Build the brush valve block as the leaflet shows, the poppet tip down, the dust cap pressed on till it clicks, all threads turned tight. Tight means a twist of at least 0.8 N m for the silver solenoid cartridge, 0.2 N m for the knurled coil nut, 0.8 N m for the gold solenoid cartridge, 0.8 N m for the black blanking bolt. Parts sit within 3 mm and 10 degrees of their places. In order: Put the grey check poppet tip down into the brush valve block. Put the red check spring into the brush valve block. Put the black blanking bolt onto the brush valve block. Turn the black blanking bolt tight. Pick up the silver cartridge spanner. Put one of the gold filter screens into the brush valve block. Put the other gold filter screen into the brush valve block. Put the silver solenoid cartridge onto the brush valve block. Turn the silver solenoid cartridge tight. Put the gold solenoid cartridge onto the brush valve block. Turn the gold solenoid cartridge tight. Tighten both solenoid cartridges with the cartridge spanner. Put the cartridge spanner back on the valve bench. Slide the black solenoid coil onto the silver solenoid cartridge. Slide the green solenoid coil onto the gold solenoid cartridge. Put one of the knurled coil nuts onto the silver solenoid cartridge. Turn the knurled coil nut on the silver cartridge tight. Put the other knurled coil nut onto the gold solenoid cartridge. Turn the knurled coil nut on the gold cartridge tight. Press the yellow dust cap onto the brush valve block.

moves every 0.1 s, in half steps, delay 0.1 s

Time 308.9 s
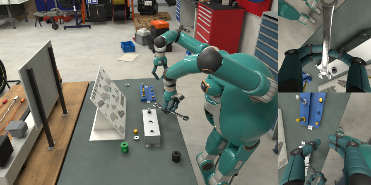C530 R528665588500600499594500534020t500481645i512518646m488518646e562617654 L539687520504600506447507415013t500517629i512488631m488488631e565585461

L529528547503426499500
L515514526503458499500
L504504508503484499500
hold
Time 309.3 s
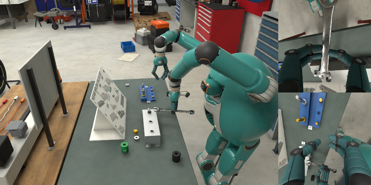C530 R528665588500600499594500534020t500481645i512518646m488518646e562617654 L543690526502600508480508402013t500517629i512488631m488488631e565583470

hold
L495506496506502500500
L489514494511502499500
L485512493
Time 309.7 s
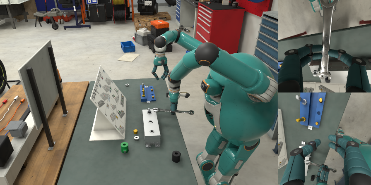C530 R528665588500600499594500534020t500481645i512518646m488518646e562617654 L543692526502599512480512403013t500517629i512488631m488488631e565584468

L484504497
L485500500
L484498499
L482498498
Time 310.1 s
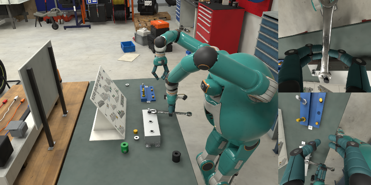C530 R528665588500600499594500534020t500481645i512518646m488518646e562617654 L539693525503599513480514403013t500517629i512488631m488488631e563587466

L482500498
hold
hold
L500498500
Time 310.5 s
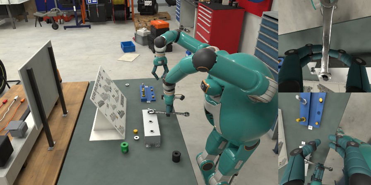C530 R528665588500600499594500534020t500481645i512518646m488518646e562617654 L536693525503599513480514403013t500517629i512488631m488488631e562588465

hold
L498498499
L494498500
L487498500
L487500500
